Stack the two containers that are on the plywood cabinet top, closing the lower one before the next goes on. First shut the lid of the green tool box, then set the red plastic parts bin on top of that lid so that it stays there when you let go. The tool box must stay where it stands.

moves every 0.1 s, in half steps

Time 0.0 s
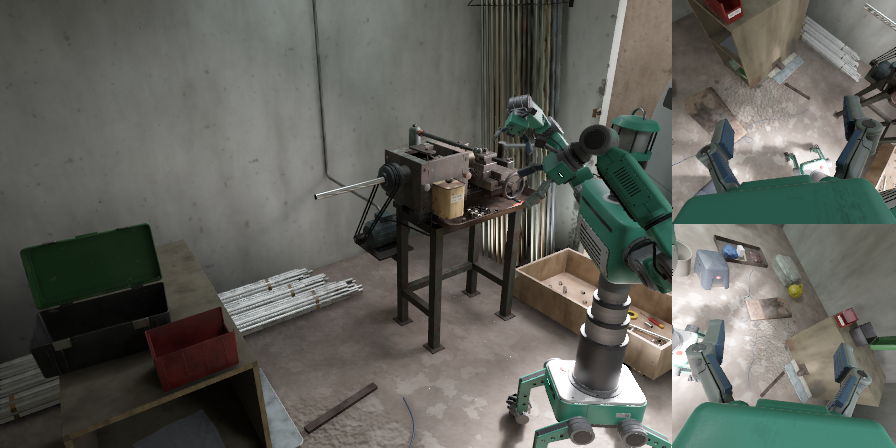C525 R652637679464549420409461517116e722653775 L616627550433567533519472594116e688649482

R503498500 L503498500
R503494500 L503494500
R503484500e497488500 L503484500e498488501
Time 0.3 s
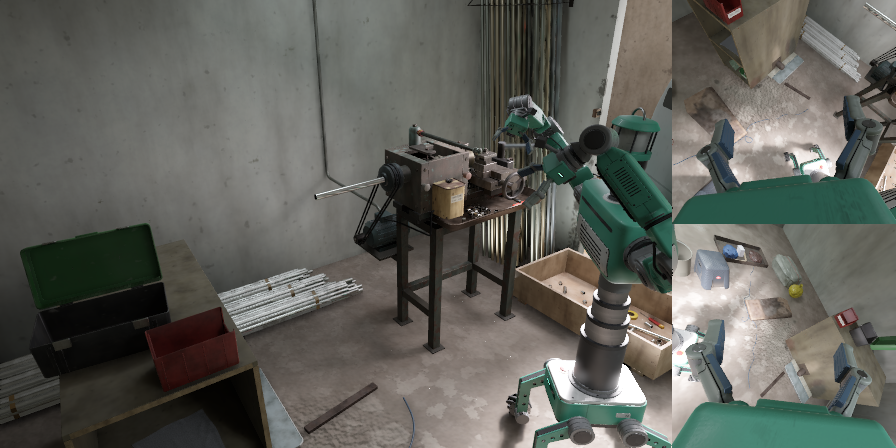C525 R652637679464549420409461517116e722653775 L616627550433567533519472594116e688649482

R503472500e497474500 L503472500e498474501
R503460500e500462500 L503460500e500462500
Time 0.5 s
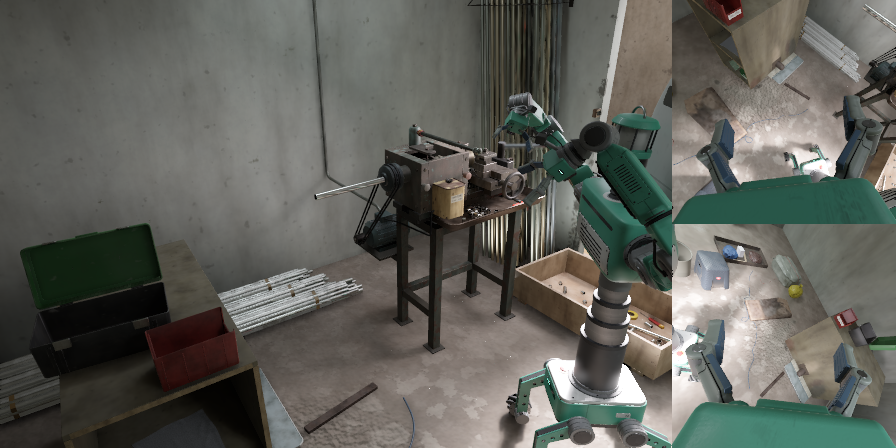C525 R651635679464549420409461517116e722651775 L616625550433567533519472594116e688647482

R503452500e499456498 L504450499e498456501
R503444500e498452497 L504444499e498452504
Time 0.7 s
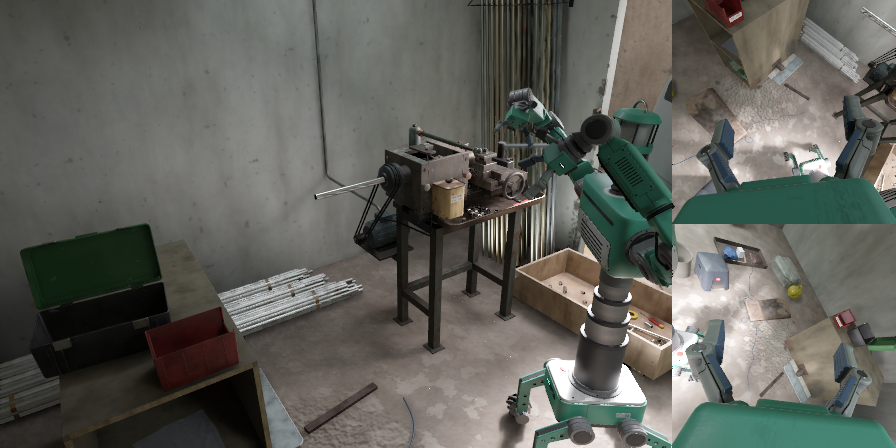C525 R651630679464549420409461517116e722646774 L616620550433567533519472594116e688642483

R503448500e498454497 L503448500e498454504
R504454499e499458498 L501456502e497458502
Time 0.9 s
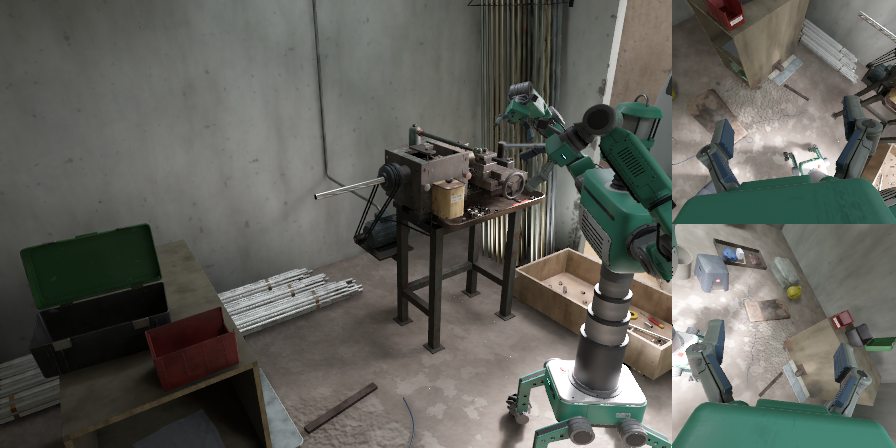C525 R651624679464549420409461517116e722641774 L616614550434567533519472594116e688637483

R503458500e497458500 L503456500e498458501
R503456500e497458500 L503454500e498458501
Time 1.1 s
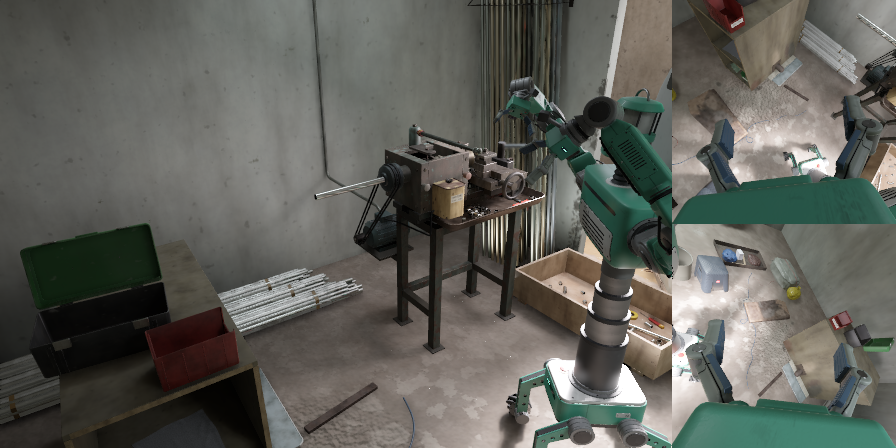C525 R652620679464549420409461517116e722637774 L616610550434567533519472594116e688633483

R503458500e497458500 L503456500e498460501
R504456499e497458500 L503458500e498460501
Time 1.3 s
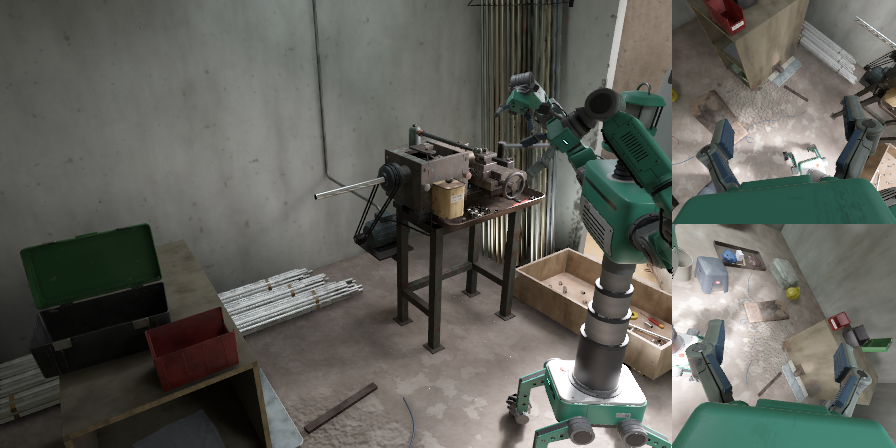C525 R652616679464549420409461517116e722633774 L616606550434567533519472594116e688628483

R503456500e497458500 L503456500e498458501
R503456500e497456500 L503454500e498458501
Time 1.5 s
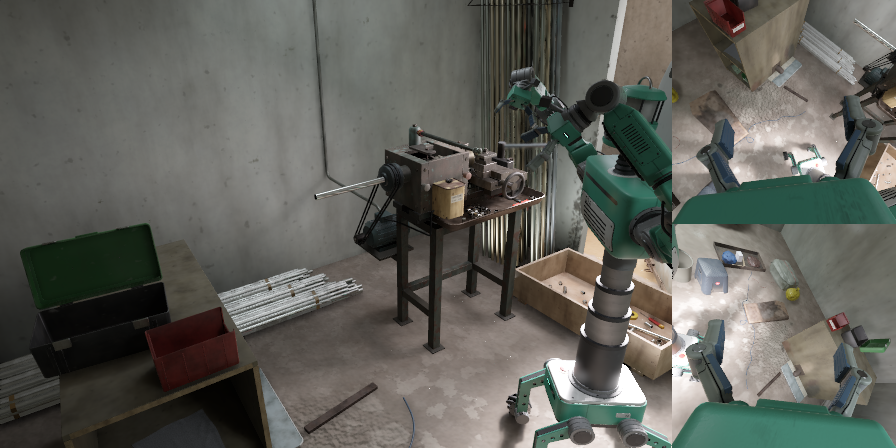C525 R652611679464549420409461517116e722628774 L616601550434567533519472594116e688624483

R503458500e498458501 L503456500e498458501
R503456500e497458500 L503456500e500458500
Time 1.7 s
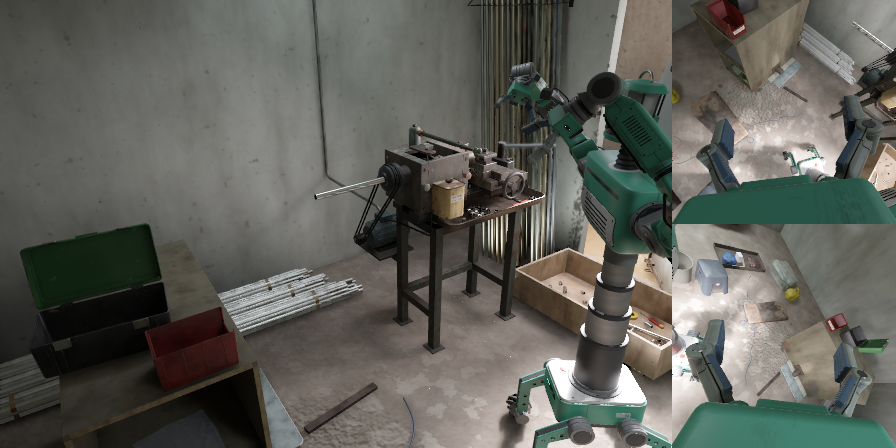C525 R652607679464549420409461517116e722624774 L616597550434567533519472594116e688619483

R503456500e497458500 L503456500e500458500
R503454500e499456498 L506454501e498458501
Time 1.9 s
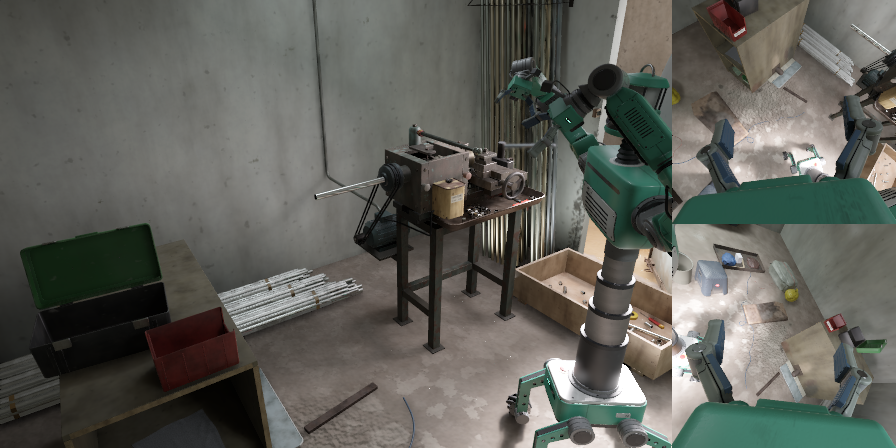C525 R651602679464549420409461517116e722619774 L616592550434567533519472594116e688615483

R503456500e499458498 L506456501e497460500
R504462499e498462501 L503462500e499464498
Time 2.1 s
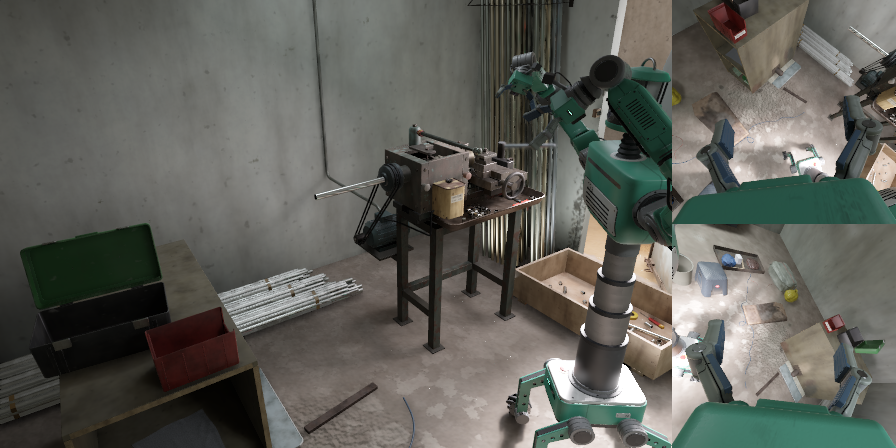C525 R651598679464549420409461517116e722615774 L616588550434567533519472594116e688610483

R504474499e498470504 L502474499e499470496
Re500484503 L503488500
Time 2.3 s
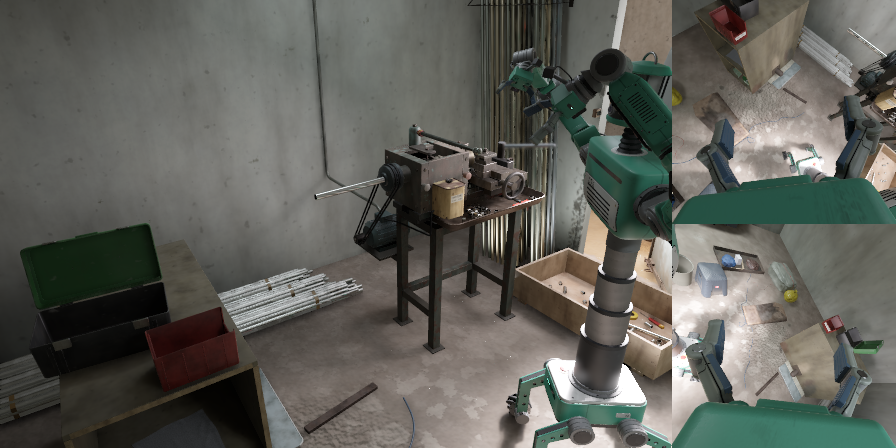C525 R652595679464549420409461517116e722612775 L616585550433567533519472594116e688607482

hold
hold
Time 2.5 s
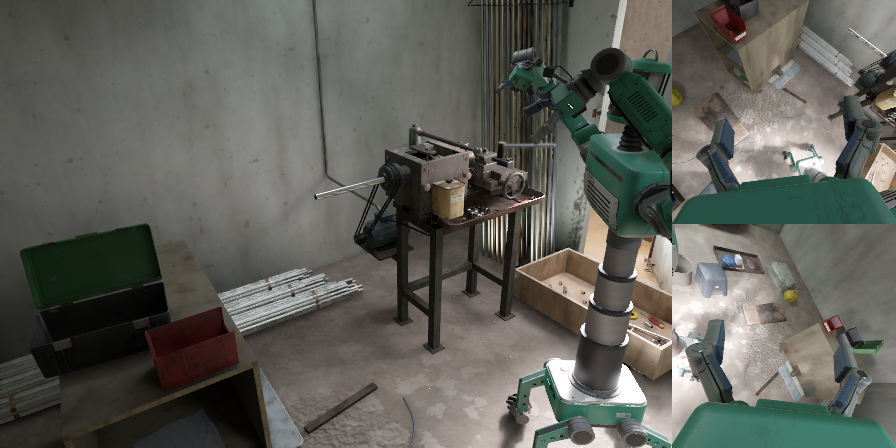C525 R652595679464549420409461517116e722611775 L616585550434567533519472594116e688607482

R503494500 L503494500
hold
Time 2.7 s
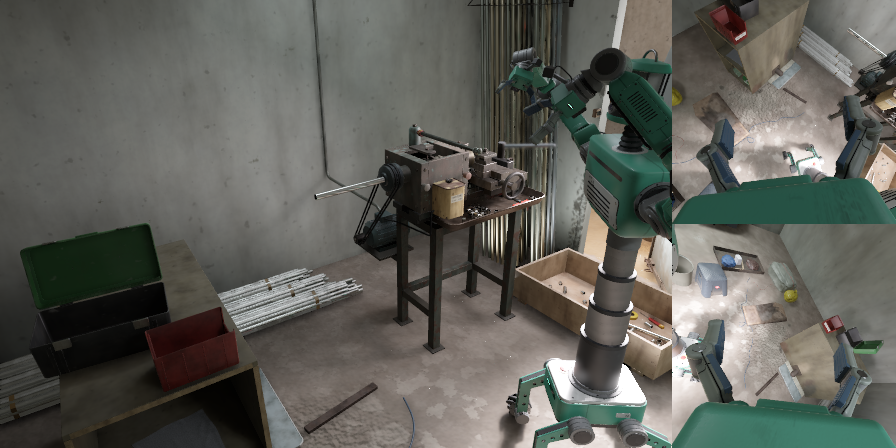C525 R652595679464549420409461517116e722611775 L616585550434567533519472594116e688607482

R503496500
B502499501
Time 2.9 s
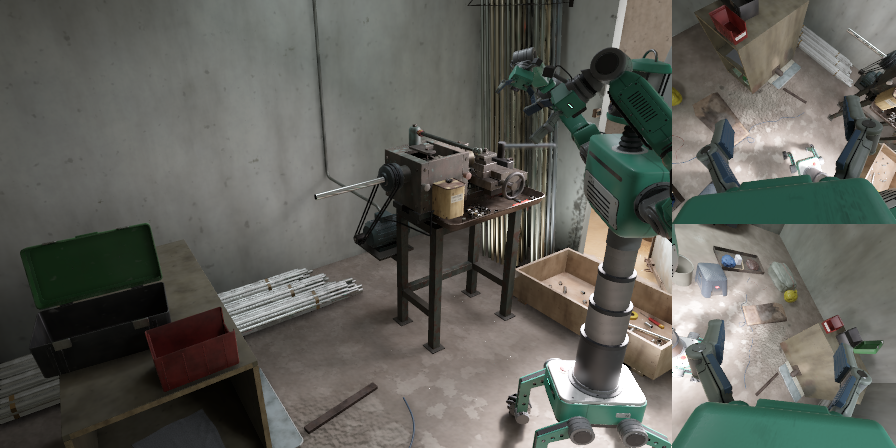C525 R652595679464549420409461517116e722611775 L616585550434567533519472594116e688607482

B507498504
B512497508
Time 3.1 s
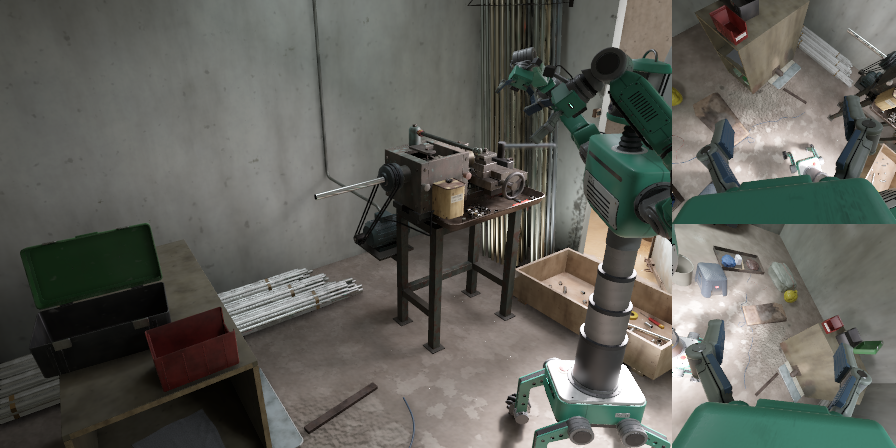C525 R651595678465549420409461516116e720611775 L616585550433567533518472594116e687607482

B517496512
B523494515
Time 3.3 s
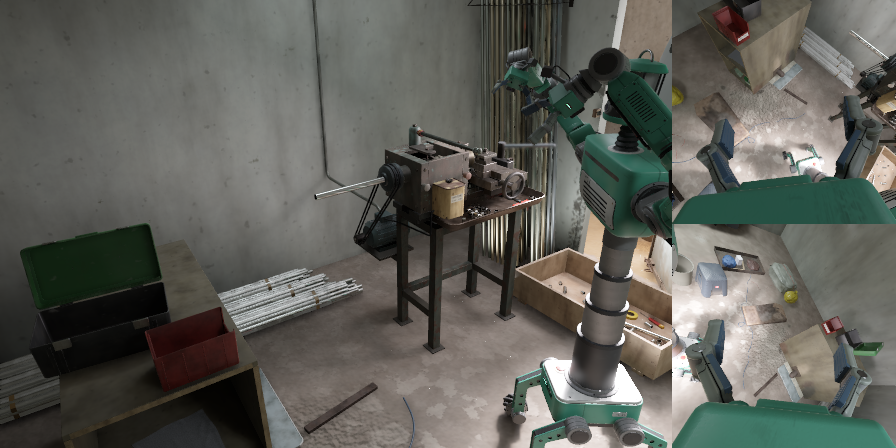C525 R646595678466549420409461515116e715611776 L614585549433567532517472595116e687607483

B529492518
B533491521
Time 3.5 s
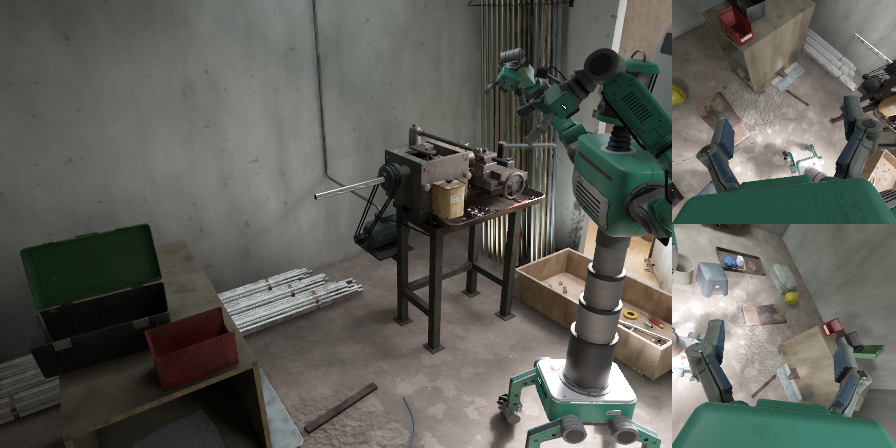C525 R640595678468549419409461512116e705611778 L610585548432567530514472595116e684607484

B537491524
B542490527
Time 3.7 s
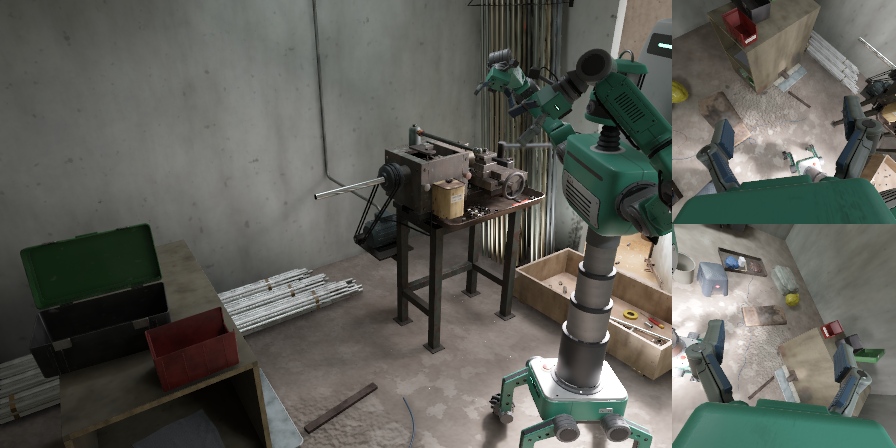C525 R630595678471549418408461509116e693611779 L605585547431567527511472595116e682607485

B547488530
B551487533
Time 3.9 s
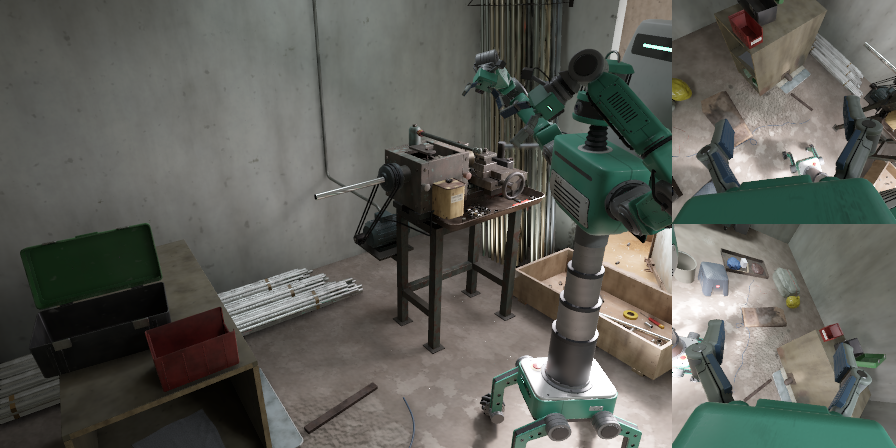C525 R619595677474549417408461505116e677611781 L600585545430567525507472596116e679607486

B555487536
B559487538
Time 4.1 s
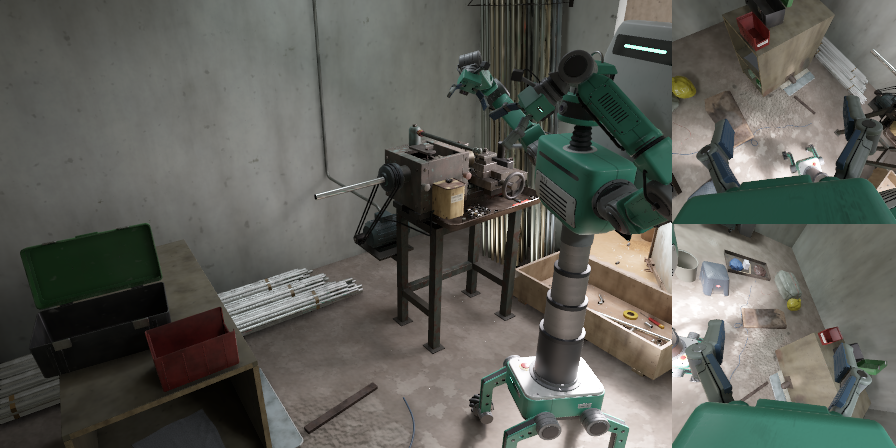C525 R605595675479549415408461501116e658611782 L593585542429567521502472596116e675607488

B562486540
B565485542
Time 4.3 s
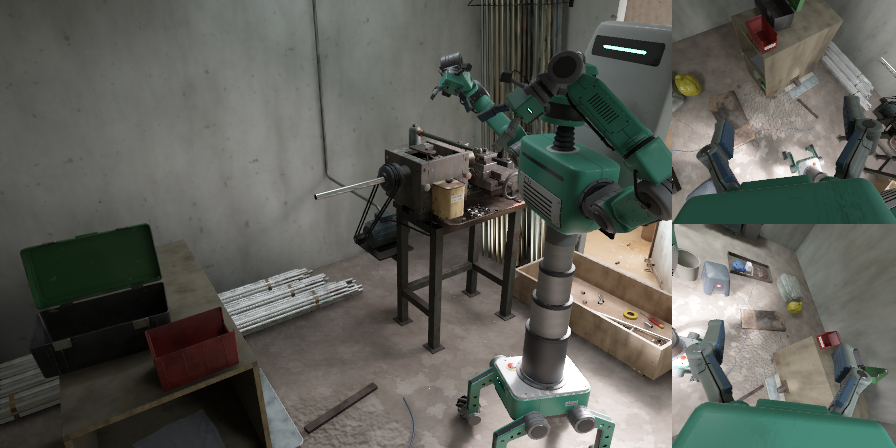C525 R590595672484549414408461495116e636611781 L585585539428567517496472596116e671607489

B567484544
B570483545
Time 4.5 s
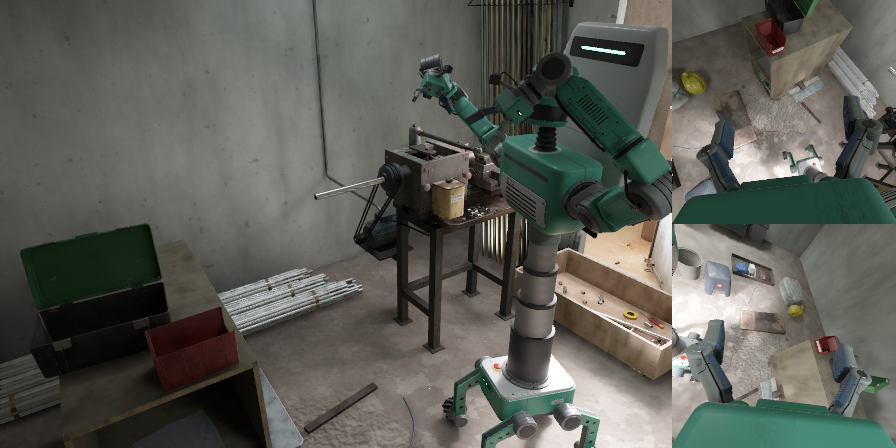C525 R574595667489549413408461489116e613611780 L577585534427567512490472596116e666607490

B572483546
B573483547
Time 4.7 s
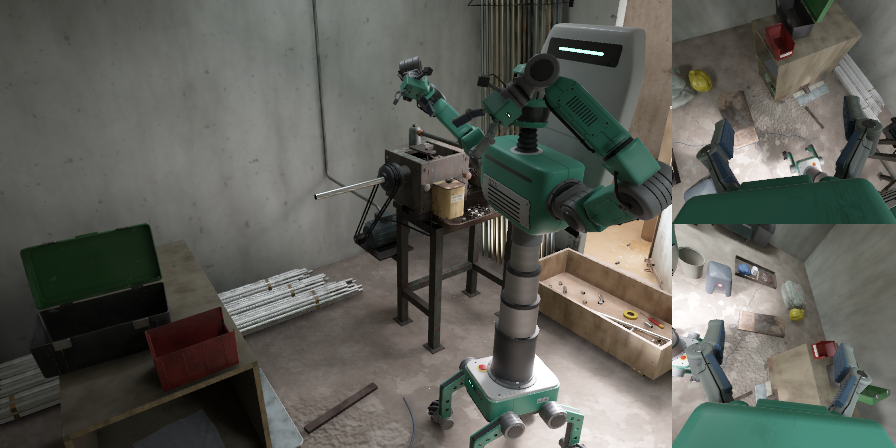C525 R557595662495549413409461483116e588611776 L569585529426567507484472595116e660607491

B574483548
B575483549
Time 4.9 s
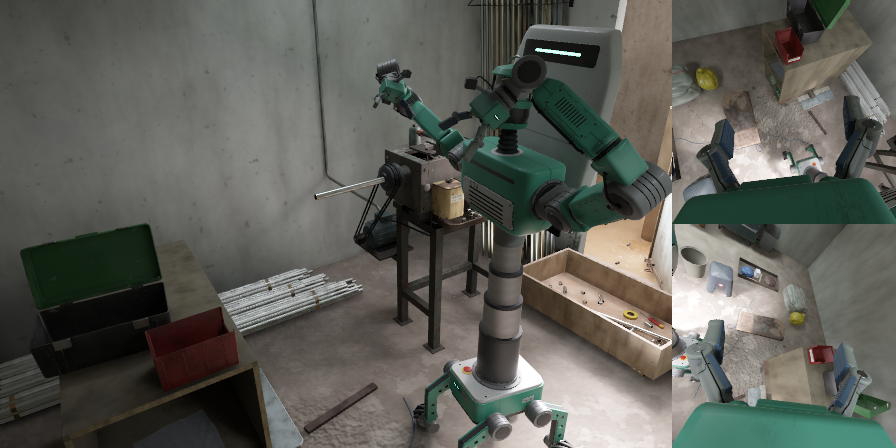C525 R539595655501549413411461477116e563611771 L561585523426567502477472593116e655607491

B576483548
B575483548
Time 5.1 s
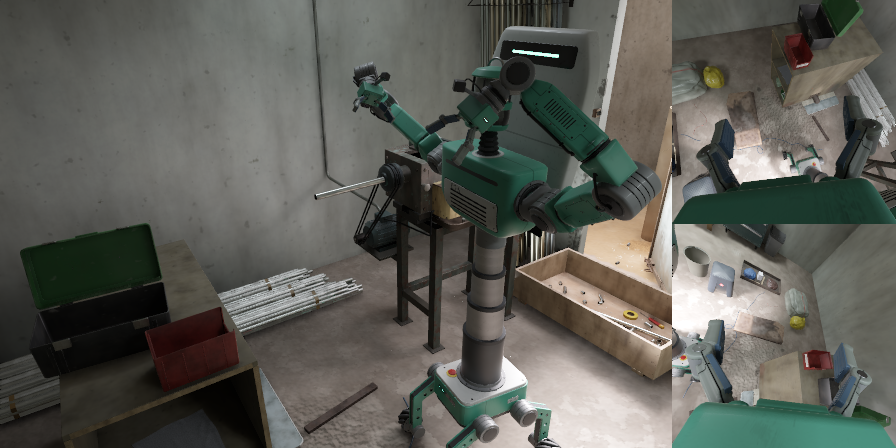C525 R522595646508549413413461471116e537611764 L553585517426567496471472592116e649607491

B575483548
B574483548
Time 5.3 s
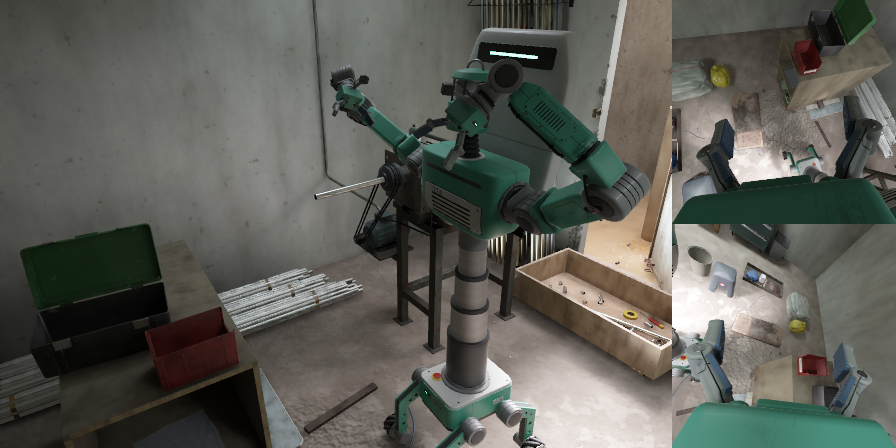C525 R505595636514549414415461465116e513611755 L546585509426567491464472589116e644607491

B573483547
B571483546
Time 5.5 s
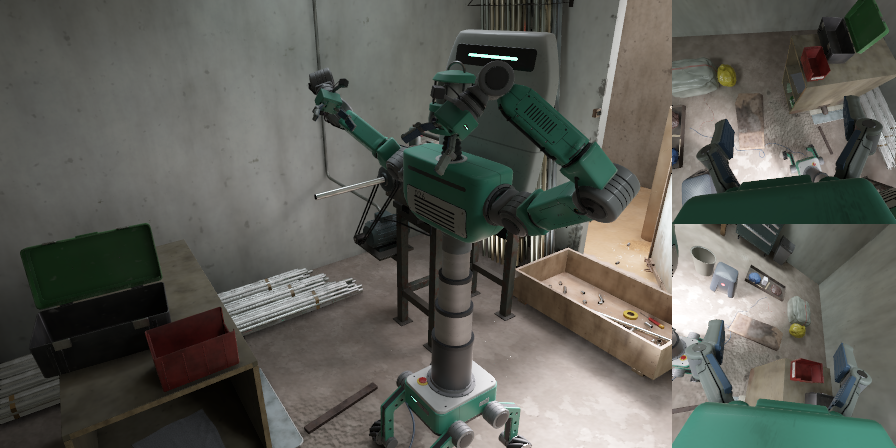C525 R490595626520549415418461459116e489611744 L540585502427567486458472586116e638607490

B569484545
B567485543
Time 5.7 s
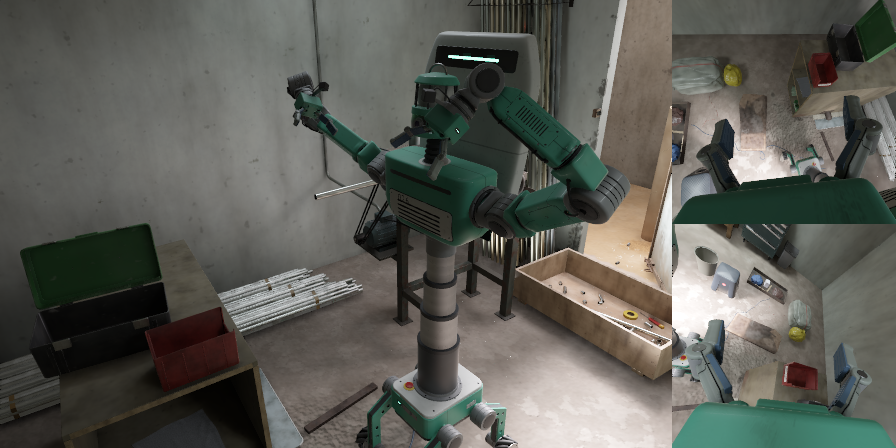C525 R477595615525549416420461453116e468611733 L534585494428567481452472584116e633607489

B564485542
B561486539
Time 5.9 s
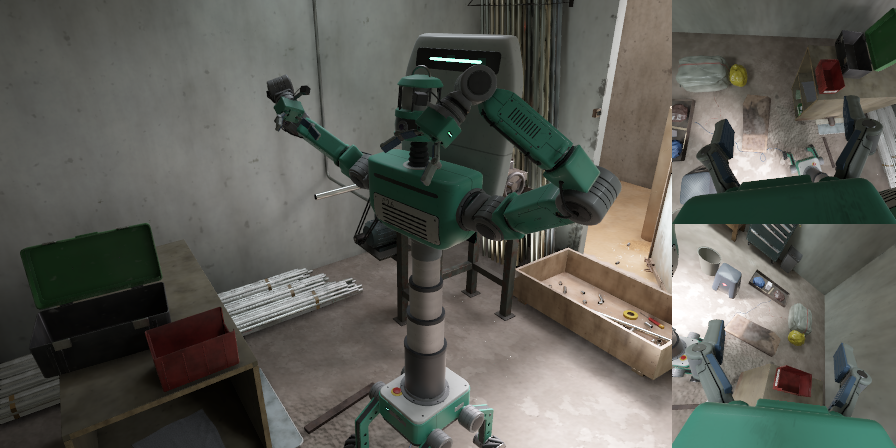C525 R464595604530549418423461449116e448611721 L529585487429567477447472580116e629607488

B558486537
B554487535
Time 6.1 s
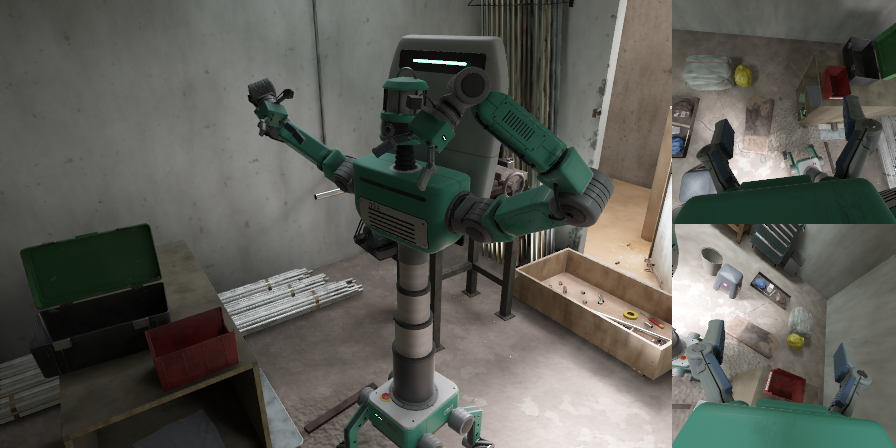C525 R454595593535549420426461444116e432611709 L525585480431567473443472577116e624607487

B550488533
B546489530
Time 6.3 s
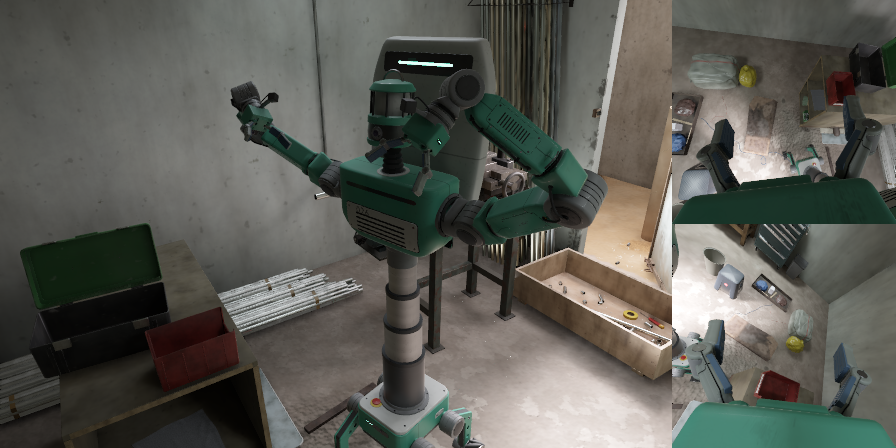C525 R446595583539549422429461441116e418611698 L522585474432567470439472575116e621607485

B542489527
B536490524
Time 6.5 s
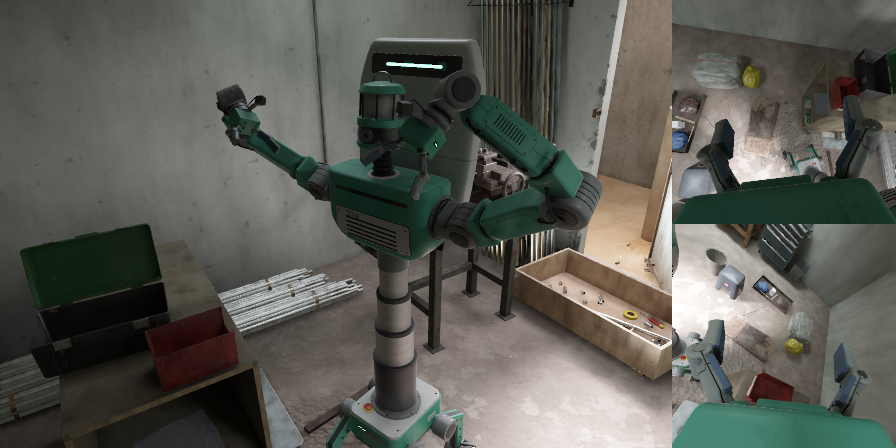C525 R439595574542549423432461438116e406611689 L520585468434567467436472572116e618607484

B531492521
B526493517
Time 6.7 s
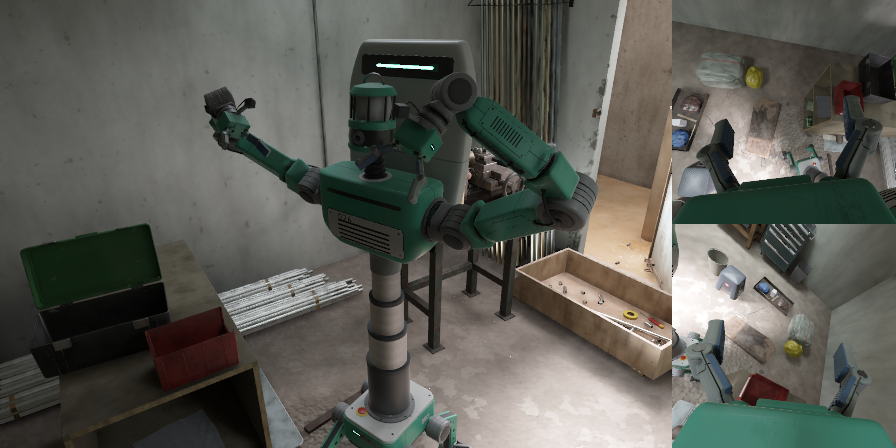C525 R434595568544549425434461436116e398611681 L518585464435567465434472570116e616607483

B522494514
B517496511
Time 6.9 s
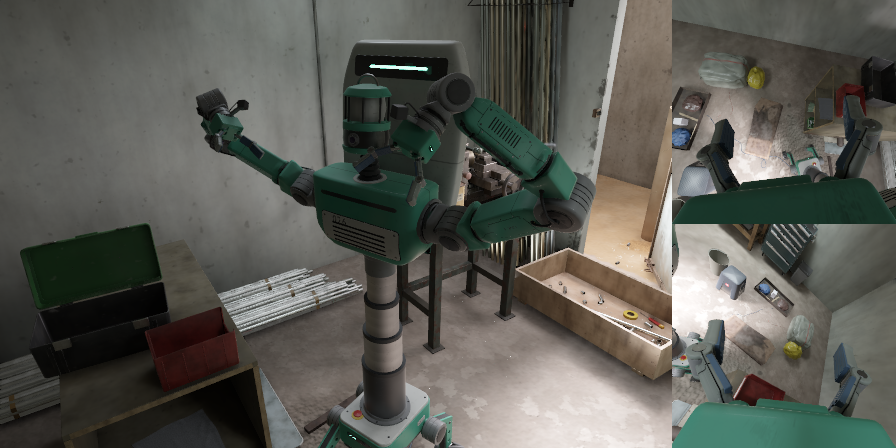C525 R431595563546549426435461434116e392611676 L517585462435567464433472569116e614607482

B511498507
B505499503
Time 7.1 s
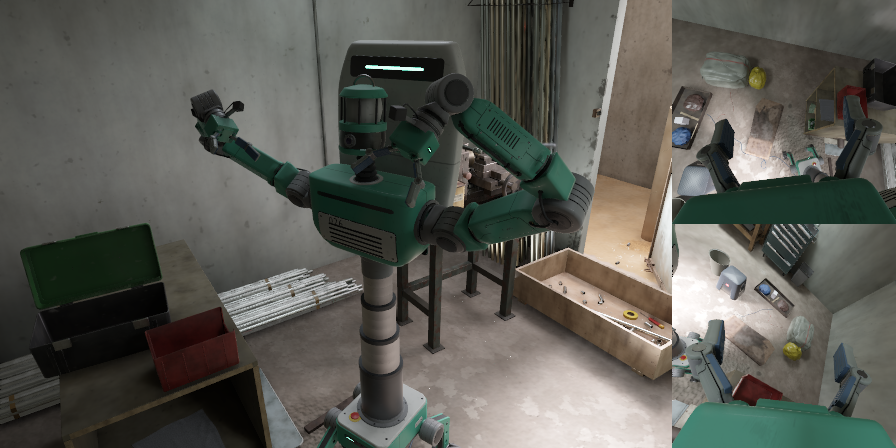C525 R429595560547549426436461434116e389611672 L516585460436567463432472568116e613607482

hold
hold
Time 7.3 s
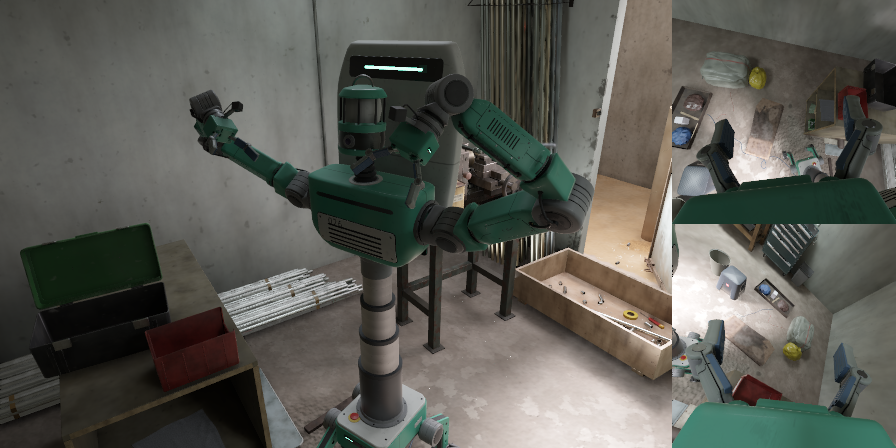C525 R429595560547549426436461434116e388611672 L516585459436567463432472568116e613607482

hold
hold
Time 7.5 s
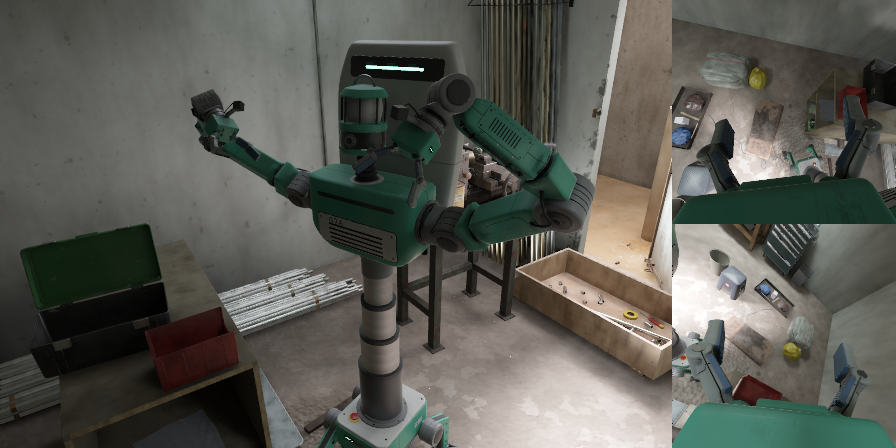C525 R429595560547549426436461434116e388611672 L517585460436567463432472568116e613607482

hold
hold
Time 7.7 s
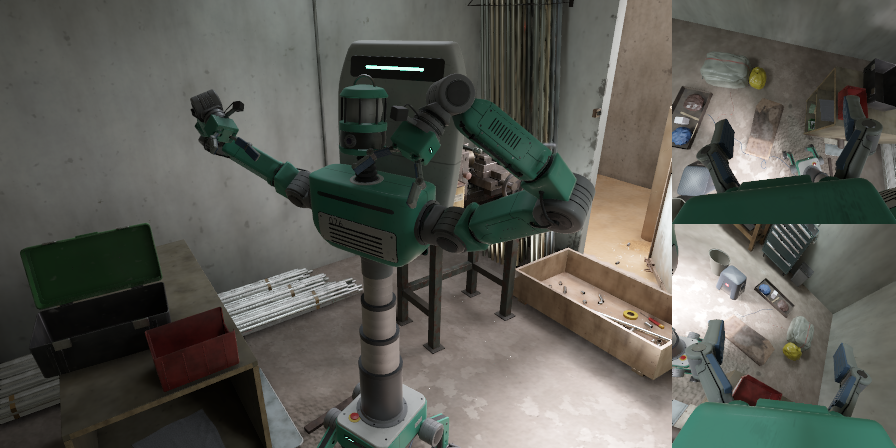C525 R429595560547549426436461434116e388611672 L517585459436567463432472568116e613607482

hold
R498498504501500502476
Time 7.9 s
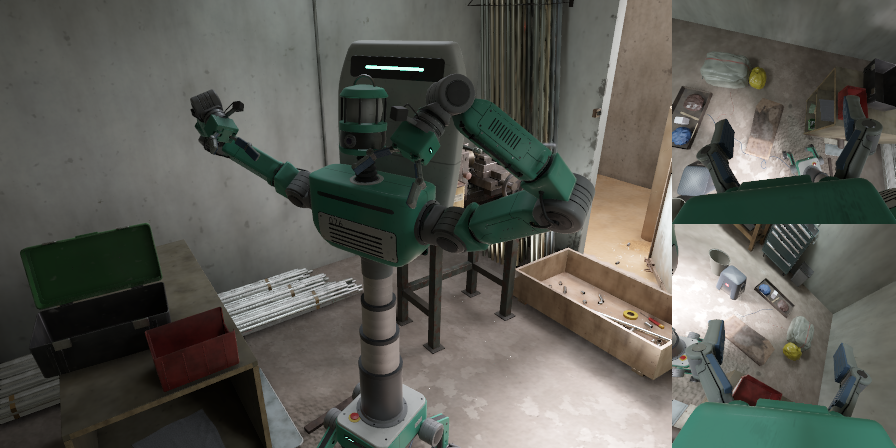C525 R429595560547549426436461434116e388611672 L517585459436567463432472568116e613607482

R482506509502498509500
R459516516502498516500
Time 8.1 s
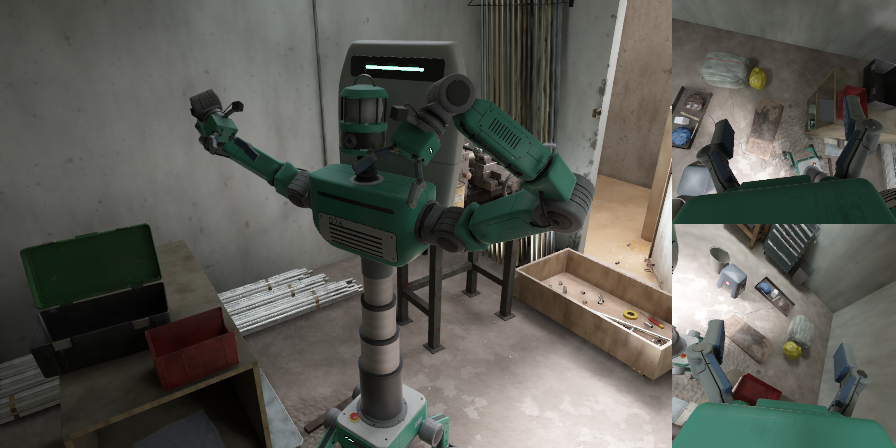C525 R428596560546550427437460433116e388611672 L517585459436567463432472568116e613607482

R432528527505496526500
R410536537508494537500
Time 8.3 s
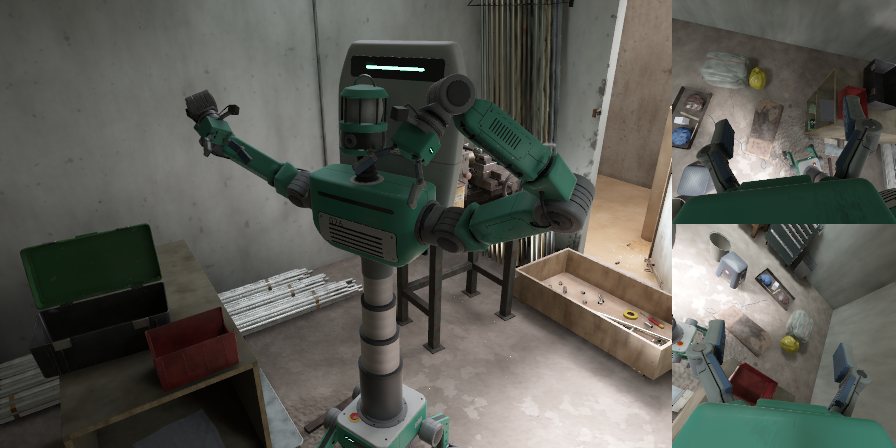C525 R421599563542555428442456432109e388613674 L517585459436567463432472568116e613607482

R395540541512492541500
R389544543513490543500e492518503
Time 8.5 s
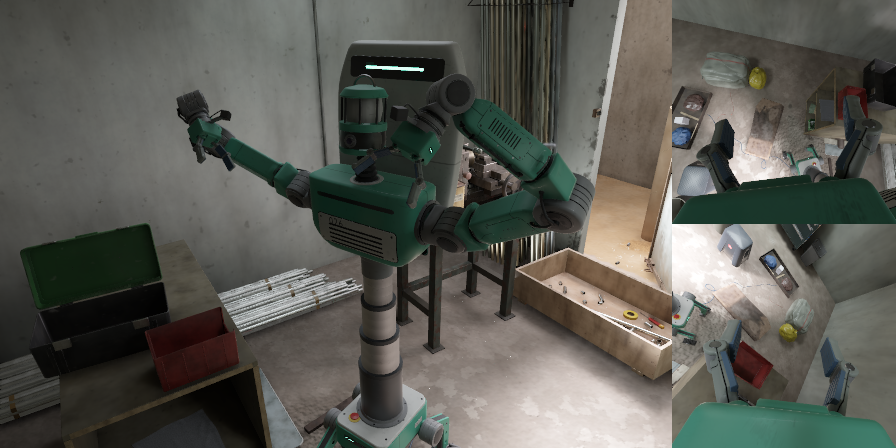C525 R410603567536563431451450428092e387615675 L517585460436567463432472568116e613607482

R388546542515488542500e491520502
R386546543515488542500e493516501
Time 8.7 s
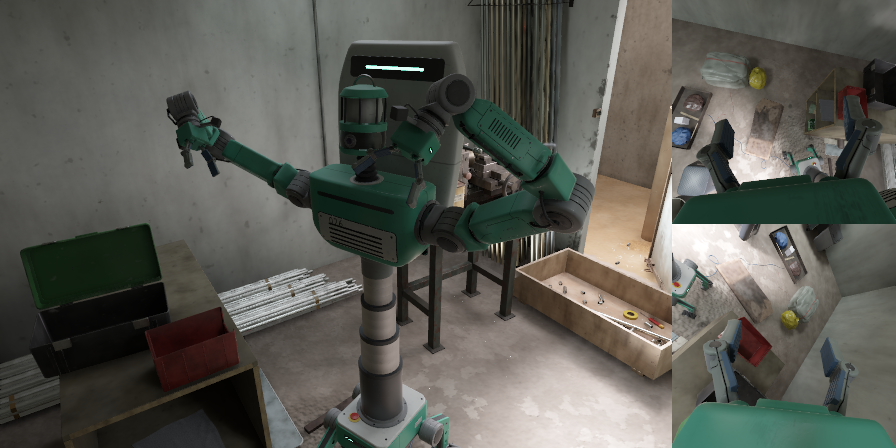C525 R398608571529571436462447424092e386617676 L517585460436567463432472568116e613607482

R386544543516488541500e494512499
R388544544517486538500
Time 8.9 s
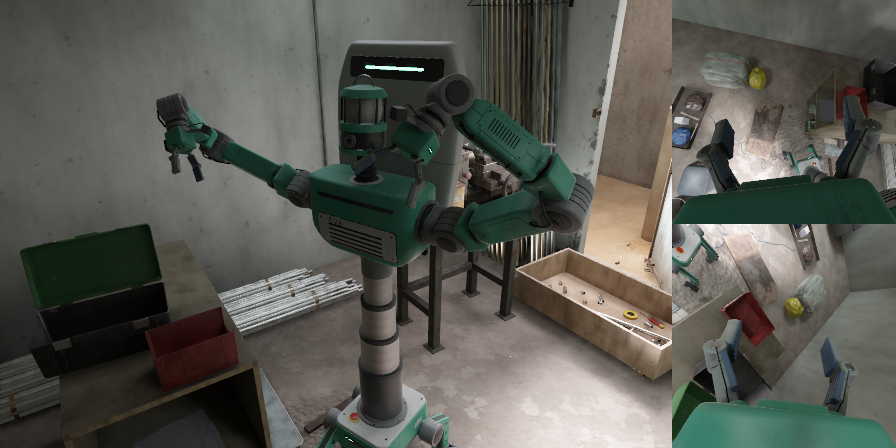C525 R386613575521578441473447420092e386619676 L517585460436567463432472568116e613607482

R389546543517486535500
R388546542519486534500
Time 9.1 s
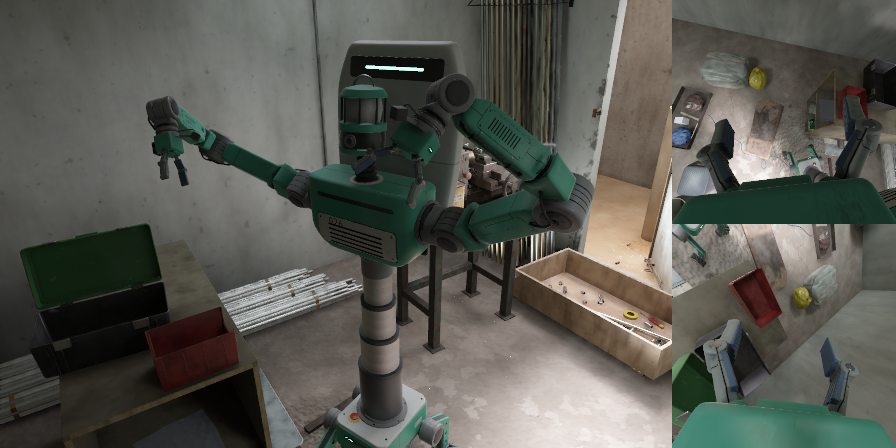C525 R374618580514583447484449416092e385620676 L517585460436567463432472568116e613607482

R388544542519486534500
R388544542519486534500
